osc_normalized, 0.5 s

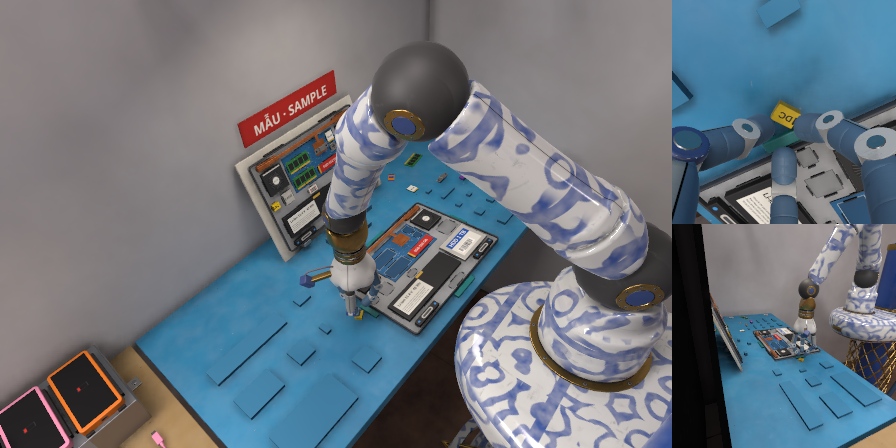R 446 89 45, 0 0 -100, 51 -86 0, 17, tips 0 -16 146, 14 8 147, -14 8 147. Base. Camera 40 474 775, 56 -49 -67, -73 -67 -12

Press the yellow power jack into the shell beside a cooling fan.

[0.001, 0.000, -0.129, -0.001, 0.000, 0.012, 0.77, 0.000, 0.000, 0.000, 0.000, 0.000, 0.000, 0.000, 0.000, 0.000, 0.000, 0.000, 0.000]
